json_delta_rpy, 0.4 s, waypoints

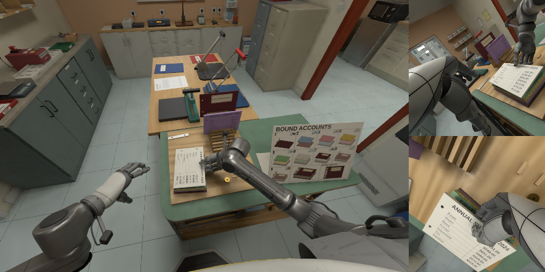R 533 -65 953, 18 91 -38, 16 -41 -90, 8, tips 20 55 128, 25 81 136, 7 78 138, -12 81 132. L 415 182 1063, 39 -23 -89, -76 46 -45, 104, tips 9 10 133, 25 -112 135, 6 -113 135, -11 -113 131. Base. Head -10 48. Camera 129 -12 1603, 66 -12 -74, -17 -98 0

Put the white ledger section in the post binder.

{"right": {"position": {"x": -0.4, "y": -0.4, "z": -4.2}, "rotation": {"roll": 0.2, "pitch": 0.0, "yaw": 0.0}, "thumb": {"thumb_x": 0.6, "thumb_y": 1.3, "thumb_z": -1.0}, "index": {"index_x": 0.2, "index_y": -4.4, "index_z": 0.0}, "middle": {"middle_x": 0.0, "middle_y": 7.0, "middle_z": 2.0}, "ring": {"ring_x": -0.8, "ring_y": -5.3, "ring_z": 0.2}}, "left": {"position": {"x": 0.5, "y": -0.4, "z": 0.1}, "rotation": {"roll": 0.1, "pitch": 0.0, "yaw": 0.0}}, "base": {"forward": 0.0, "left": -0.1, "turn_left": 0.0}, "head": {"pan": -0.1, "tilt": 0.0}}
